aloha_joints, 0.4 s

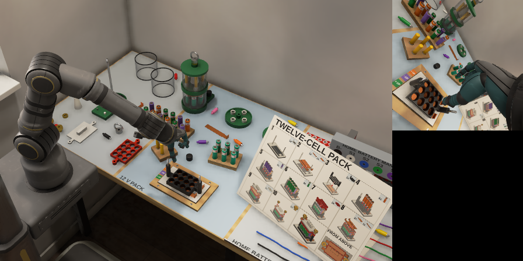R joints 71 12 15 121 53 28 -107, 350 -305 961, 0 -20 -98, 100 3 -1, 41, tips 13 3 105, 13 76 105, 5 37 62. Torso joints 566. Base. Camera -459 -913 2029, 60 40 -69, 56 -83 0
[1.234, 0.216, 0.258, 2.113, 0.931, 0.490, -1.866, 0.50, 0.013, 0.003, 0.105, 0.013, 0.076, 0.105, 0.005, 0.037, 0.062, 0.566, 0.000, 0.000, 0.000]

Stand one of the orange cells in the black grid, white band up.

[1.080, 0.318, 0.339, 2.004, 0.815, 0.605, -1.806, 0.27, 0.013, 0.013, 0.105, 0.013, 0.065, 0.105, 0.005, 0.036, 0.063, 0.566, 0.000, 0.000, 0.000]
